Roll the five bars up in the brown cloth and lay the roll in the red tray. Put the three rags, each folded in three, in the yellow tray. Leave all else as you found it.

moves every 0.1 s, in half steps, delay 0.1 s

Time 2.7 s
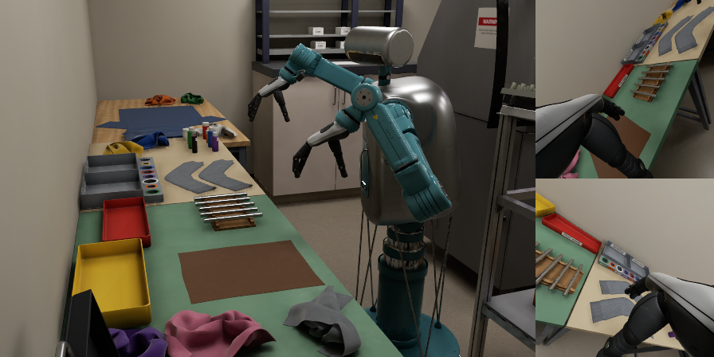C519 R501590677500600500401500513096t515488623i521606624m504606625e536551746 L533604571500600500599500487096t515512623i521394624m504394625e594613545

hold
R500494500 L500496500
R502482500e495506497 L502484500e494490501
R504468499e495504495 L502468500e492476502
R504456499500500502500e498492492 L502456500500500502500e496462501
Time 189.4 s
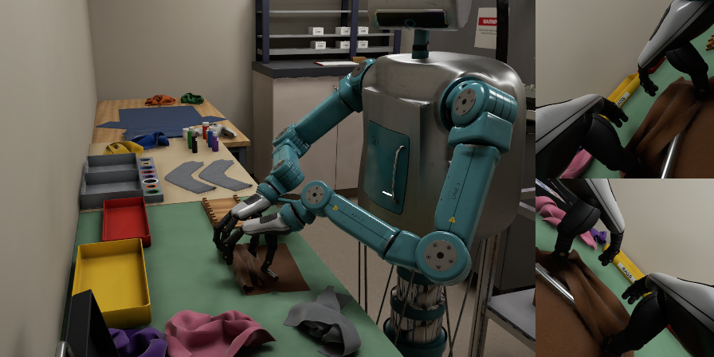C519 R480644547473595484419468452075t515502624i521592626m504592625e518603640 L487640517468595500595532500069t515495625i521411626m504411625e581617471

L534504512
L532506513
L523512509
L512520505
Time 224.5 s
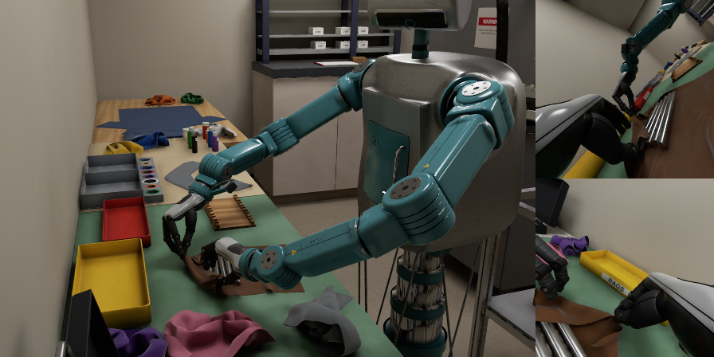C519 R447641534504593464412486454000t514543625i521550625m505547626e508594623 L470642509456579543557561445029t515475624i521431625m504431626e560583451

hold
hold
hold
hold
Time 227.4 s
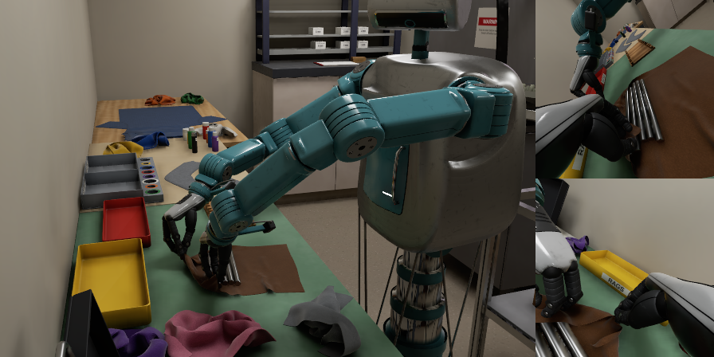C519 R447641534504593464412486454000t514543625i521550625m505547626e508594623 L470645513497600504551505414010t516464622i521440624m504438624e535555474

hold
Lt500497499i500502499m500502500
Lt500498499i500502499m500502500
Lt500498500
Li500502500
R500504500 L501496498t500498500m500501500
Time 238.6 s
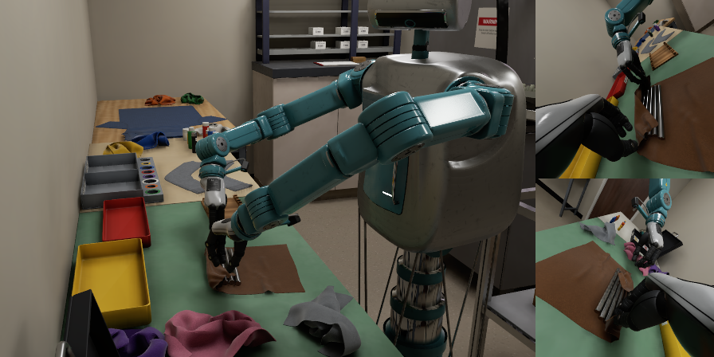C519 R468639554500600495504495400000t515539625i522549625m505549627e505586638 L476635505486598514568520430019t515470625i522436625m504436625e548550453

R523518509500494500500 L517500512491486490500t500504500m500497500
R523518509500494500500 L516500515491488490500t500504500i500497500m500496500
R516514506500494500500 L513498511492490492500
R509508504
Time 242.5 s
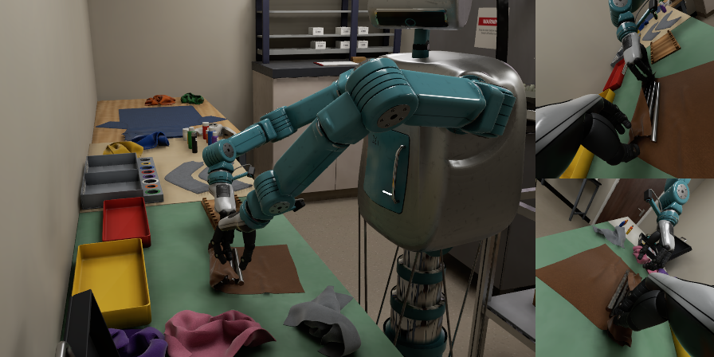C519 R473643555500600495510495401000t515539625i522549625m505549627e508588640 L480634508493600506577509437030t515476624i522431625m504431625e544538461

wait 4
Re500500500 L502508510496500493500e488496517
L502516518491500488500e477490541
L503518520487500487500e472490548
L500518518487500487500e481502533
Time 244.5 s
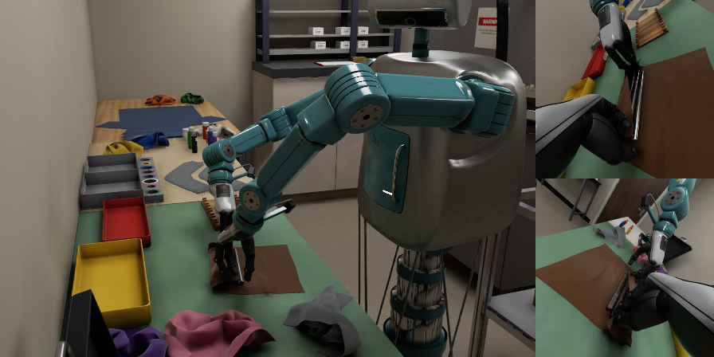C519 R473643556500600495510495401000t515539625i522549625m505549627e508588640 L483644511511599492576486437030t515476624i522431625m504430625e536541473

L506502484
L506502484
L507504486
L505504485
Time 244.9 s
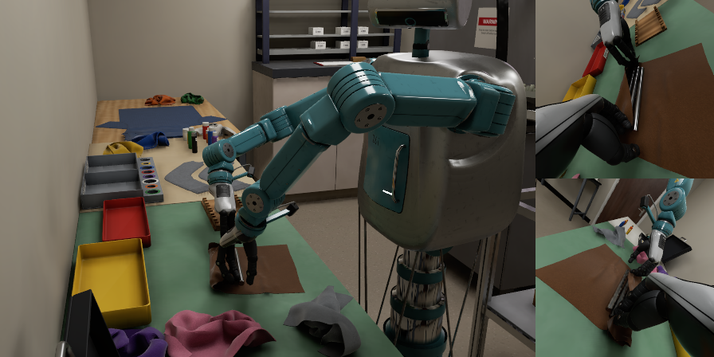C519 R473643555500600495510495401000t515539625i522549625m505549627e508588640 L484645508511599491576486437030t515476624i522431625m504430625e537541471

L506506484
L507504486
L504502491
hold
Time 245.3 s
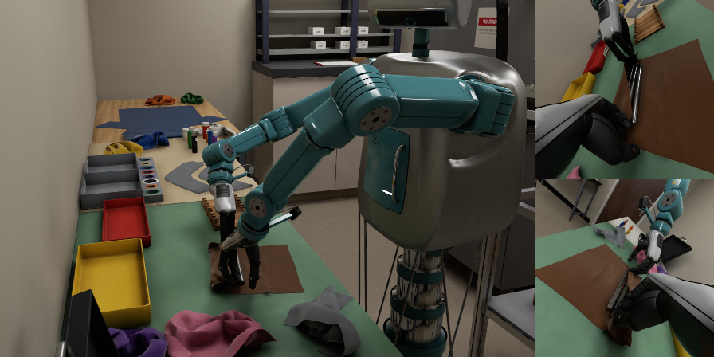C519 R473643555500600495510495401000t515539625i522549625m505549626e508588640 L485646505511599491576486437030t515476624i522431625m504430625e539542468

hold
hold
R503506497 L500488502e504496493
R505512497 L500476502e506486492
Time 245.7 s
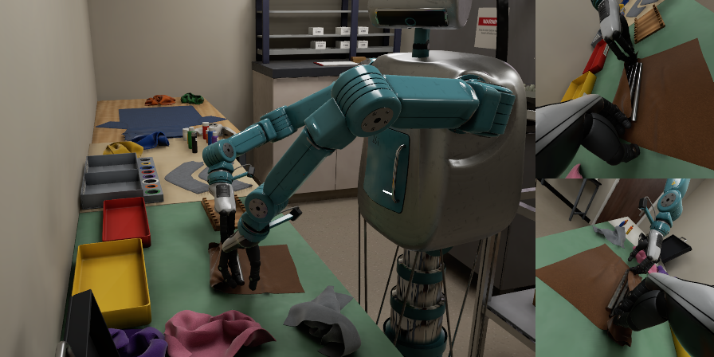C519 R473643556500600495510495401000t515539625i522549625m505549627e508588640 L486646504511599491577486437030t515476624i522431625m504430625e539542468

R507514494 L500470500
R507512494t502517494i498490496 L500466498
Rt502512496i499494498m500498498 L501462496
R502506500t501508498i499499499m500501499 L502458491
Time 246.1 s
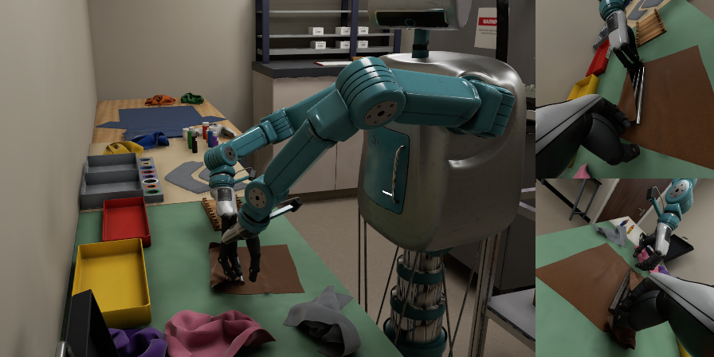C519 R475645554500600495510495401000t514539625i522549625m505548626e508589640 L486640504511599491577486437030t515476624i522431625m504430625e541538466

Rt501498499i500508500m500509500 L502454489
Rt501491499i499516501m500515500 L503458487
Rt501489499i500518500m500518500 L502474493
Ri500518499m500515500
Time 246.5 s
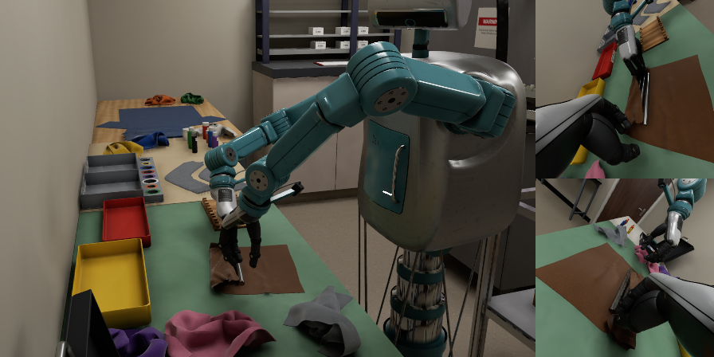C519 R475645554500600495510495401002t515537625i521553625m504555625e508589640 L486631502511599491577486437030t515476624i522431625m504430625e544532463

Rt500497500i500512498m500511500
L498500500
Rt500504500i500504500
Rt500509498i500496501m500498500
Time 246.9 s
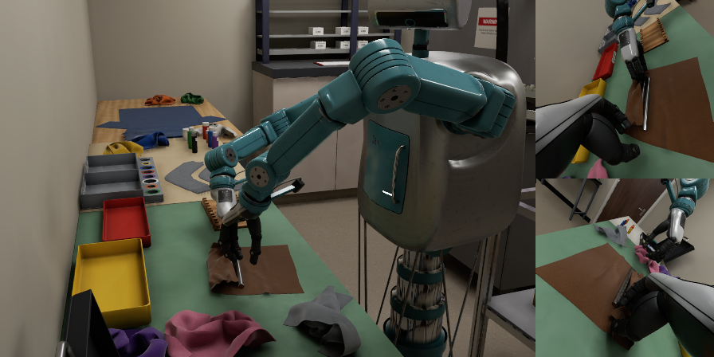C519 R475646554500600495510495401027t515529624i521571624m504570624e508589639 L486629502511599491576486437030t515476624i522431625m504430625e545531463

Rt501513496i500492500m500495499
Rt501512496i500490499m500494499
Rt500503499i500497500m500497500
R500498500
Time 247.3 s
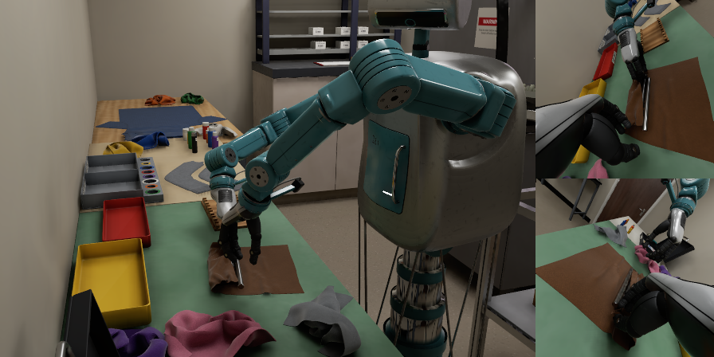C519 R475646554500600495510495401010t516541621i521565624m504567624e508589639 L486629502511599491577486437030t515476624i522431625m504430625e545531463

R500494500
R500490500t500497501
R500484500500502500500t500497501
R500480502500504500500t500494502i500501501m500501501
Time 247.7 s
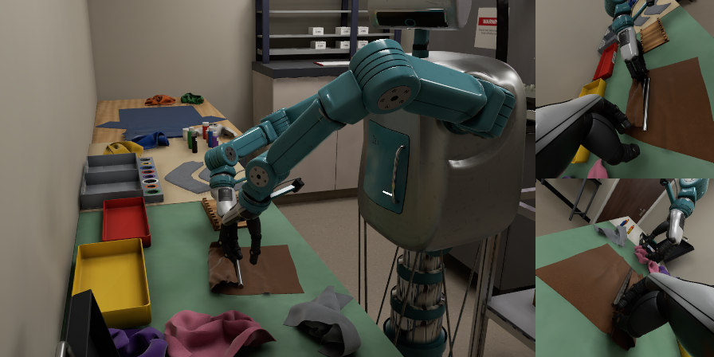C519 R475645554500600495510495401011t516539622i521565624m504566624e508589640 L486629502511599491577486437030t515476624i522431625m504430625e545531463

R501474504500510500500t500489502i500503501m500502501
R502470508500518500500t500488502m500502501
R505464511500526500500t500490501i500503500m500503500
R505462513500532498500
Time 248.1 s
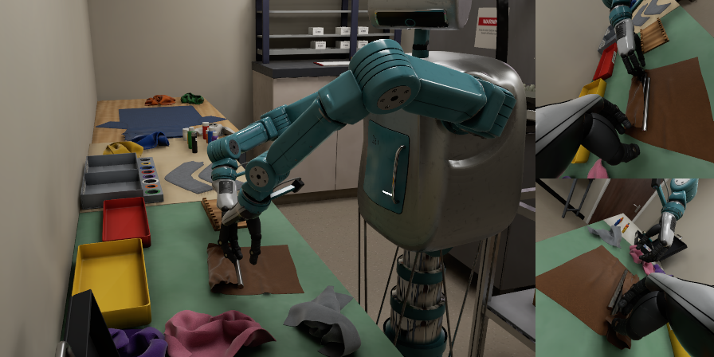C519 R475639555500600495502495400023t515530624i521568625m504567625e508587643 L486629502511599491576486437030t515476624i522431625m504430625e545531463

R505468511500528498500
R501484506498514500500
hold
R500500500500500500500
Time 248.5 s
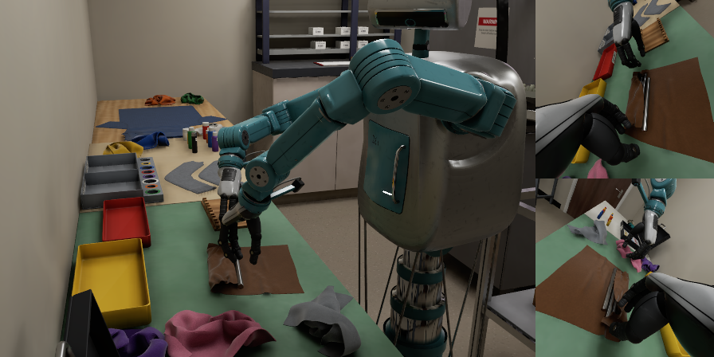C519 R476633557499600494484494401030t515524624i521569625m504569625e509585649 L486629502511599491577486437030t515476624i522431625m504430625e545531463

hold
hold
hold
hold
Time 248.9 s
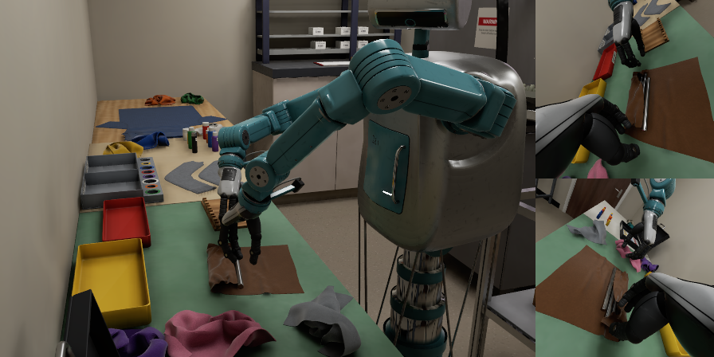C519 R476633557499600494484494402030t515524624i521569625m504570625e509585649 L486629502511599491577486437030t515476624i522431625m504430625e545531463

hold
L498498511505502503500
L493496530510504506500
L488494552517506510500
L481488575525508517500e492524500
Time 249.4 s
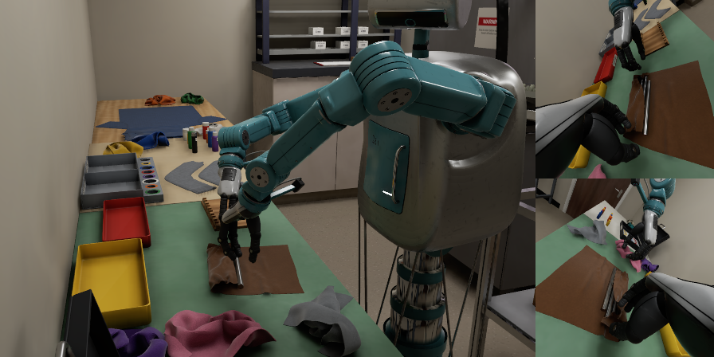C519 R476633557499600494484494401030t515524624i521569625m504570625e509585649 L485629505509599494576490436030t515476624i522431625m504430625e545532462

L476480590532508521500e490528502
L468468600535506527500e490532502
L461458602539500532500e490544500
L453450598539492536500e492548500
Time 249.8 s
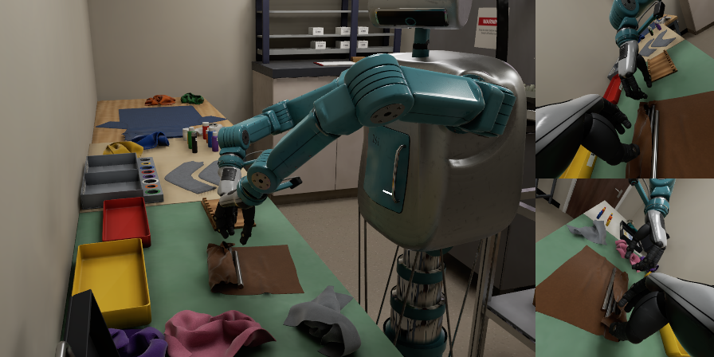C519 R476633557499600494484494401030t515524624i521569625m504570625e509584649 L480624524494599515572515432030t515476624i522431625m504430625e543538463

L448442582536482537500e492550502
L445444561531472536500e491560504
L440450535524460531500e496566501
L444466505513452520500e499570502
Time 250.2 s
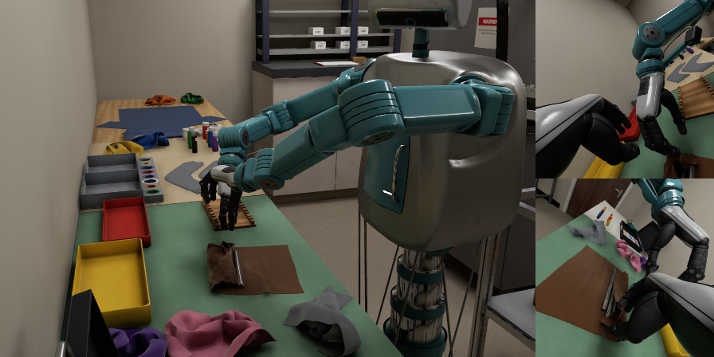C519 R476633557499600494484494401030t515524624i521569625m504570625e509584649 L468612543466586537570550449030t515476624i522431625m504430625e540548464

L458490479503446505500e501568504
L476516460493444489500e505572505
L497538451484452475500e509572504
L513544452478470470500e513568503
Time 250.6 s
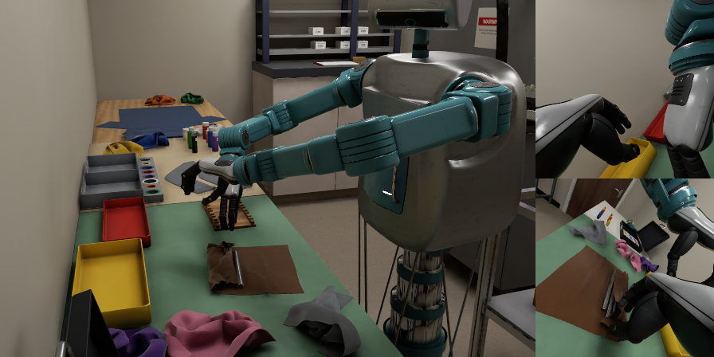C519 R476633557499600494484494401030t515524624i521569625m504570625e509584649 L458609540450583523581555480030t515476624i522431625m504430625e540562465

L520536456477486471500e518562500
L523528458477498471500e520556499
L525528459480506468500e520552499
L530530462484510467500e522550499
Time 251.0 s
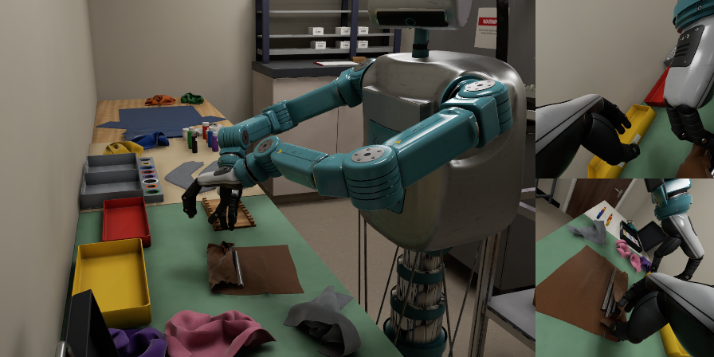C519 R476633557499600494484494401030t515524624i521569625m504570625e509584649 L462618529468595502594532485030t515476624i522431625m504430625e544576465

L535528465487516470500e524546498
L539526466491520471500e526542498
L538524468493522473500e524536498
L536522471496522476500e522532499
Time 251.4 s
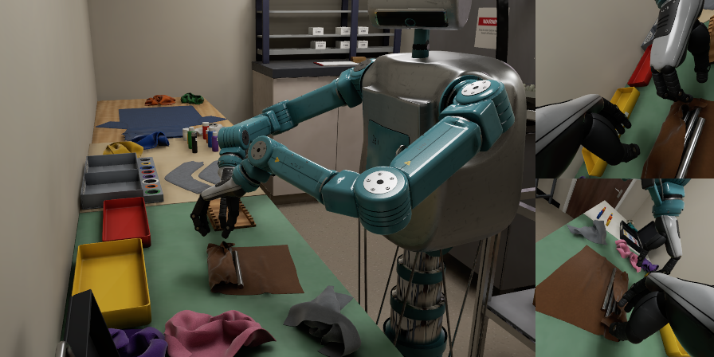C519 R476633557499600494484494401030t515524624i521569625m504570625e509584649 L470624521491599495596508473030t515476624i522431625m504430625e549586465

L533518476500522482500e520528497
L530514480501520485500e518524498
L525510486501516487500e513518501
L518506489500512492500e511514502
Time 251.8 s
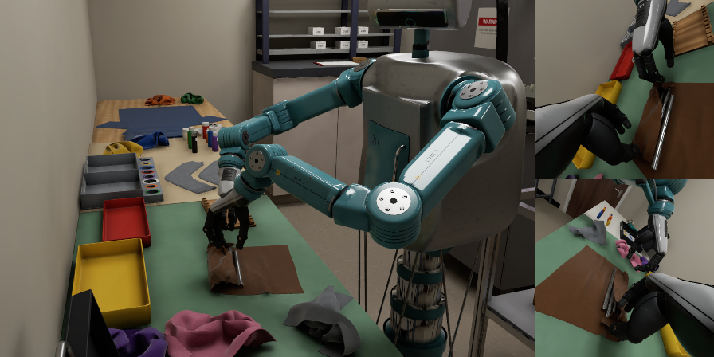C519 R476633557499600494484494401030t515524624i521569625m504570625e509585649 L478628516504600495590494458030t515476624i522431625m504430625e554592464

L513504493501510494500e506508501
L507502496e504504501
hold
hold
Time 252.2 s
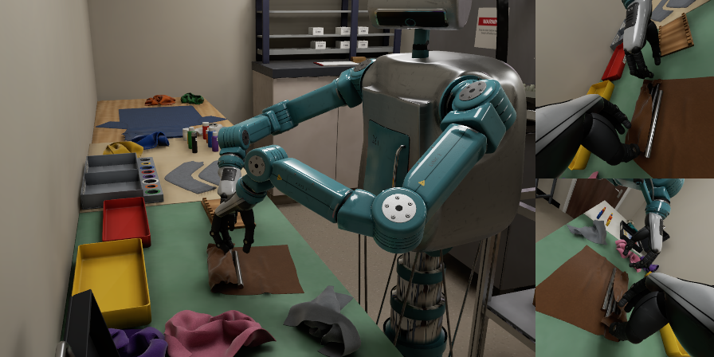C519 R476633557499600494484494401030t515524624i521569625m504570625e509584649 L482629514509599495587490451030t515476624i522431625m504430625e556594464

hold
L499524502
L498546507
L498556509
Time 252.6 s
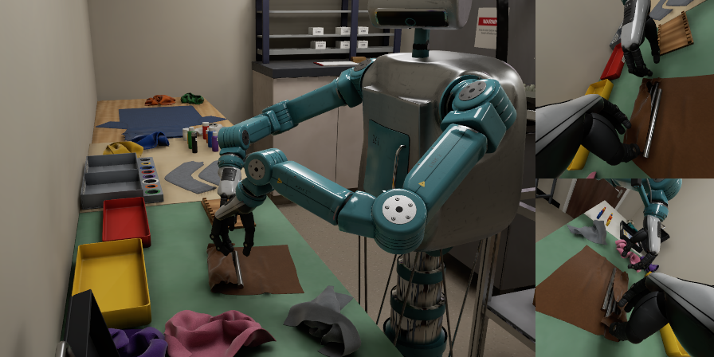C519 R476633557499600494484494401030t515524624i521569625m504570625e509584649 L482632514509599495587489451030t515476624i522431625m504430625e556595465

L498552507
L499540502
L500526502
L500520502
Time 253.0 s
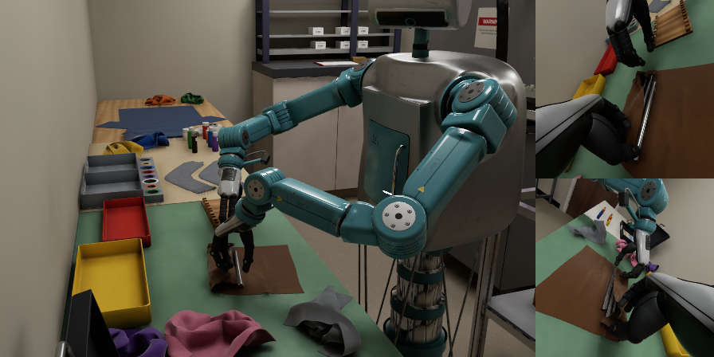C519 R476633557499600494484494401030t515524624i521569625m504570625e509584649 L481642515509599495587489451030t515476624i522431625m504430625e557599467

L500516500
L501510496
L502504491
L503502487
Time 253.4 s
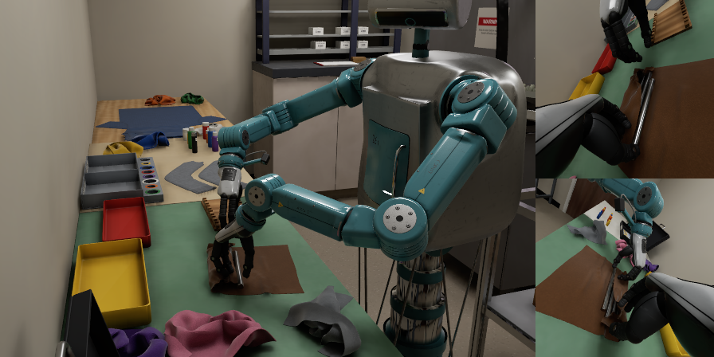C519 R476633557499600494484494401030t515524624i521569625m504570625e509584649 L481645515509599495587490451030t515476624i522431625m504430625e558600468

L505502485i499499500
L504502483
L505502485i499499501
L505502485i500499501
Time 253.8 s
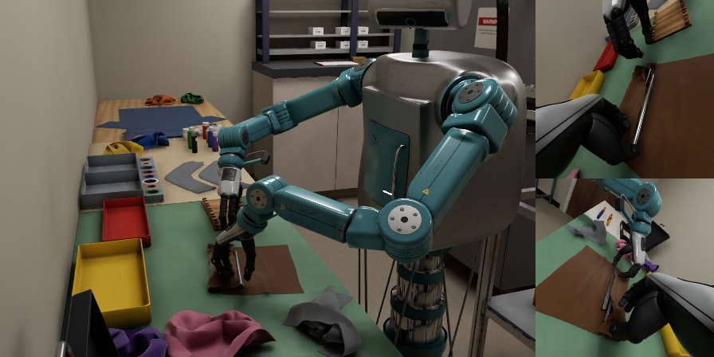C519 R476633557499600494484494401030t515524624i521569625m504570625e509584649 L482645512509599495587490451030t515476624i521431625m504430625e560600466

L505502485
L506504484
L506504484
L505498486
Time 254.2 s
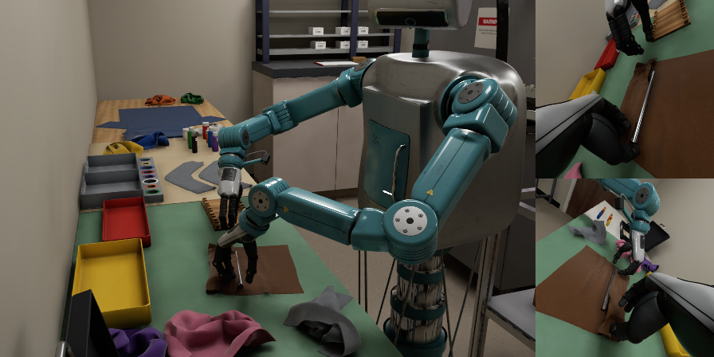C519 R476633557499600494484494401030t515524624i521569625m504570625e509584649 L483645509509599495587490451030t515476624i521431626m504430625e561599464

L504488491
L503474495
L502464500
L500474500
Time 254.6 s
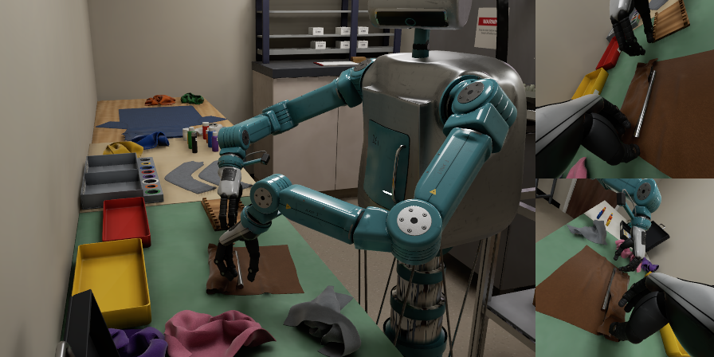C519 R476633557499600494484494401030t515524624i521569625m504570625e509584649 L484641507509599495587490451030t515476624i521430626m504430625e562598462

hold
hold
hold
R505500503 L497500505500498500500t500501500m500499500
R510500508502498500500t500498500i500502500m500502500 L494500510502492501500t500503500i500498499m500498500
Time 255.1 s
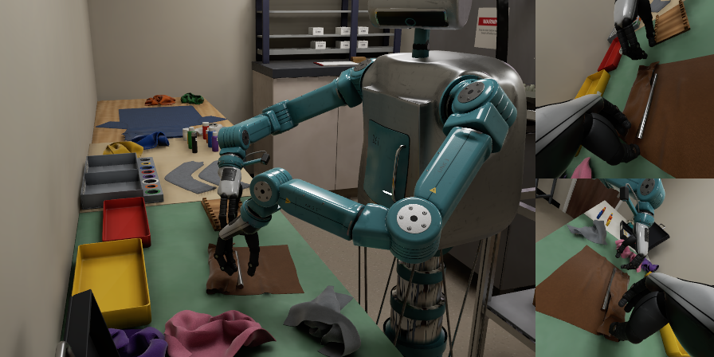C519 R476633557499600494484494401030t515524624i521569625m504570625e509584649 L484639507509599495587489451030t515476624i521430626m504430625e562597461

R520500516502492500500 L491498521502484501500t501506500i500495499m500494500
R530498524500488500500t500498500i500502500m500502500 L487498532501476504500t501502500i500498500m500498500
R540498529500488500500t500497500i500503500m500503500 L485498541501470504500t500506500i500494500m500494500
R545498532502486500500 L482500545501466504500t500502500i500497500m500498500
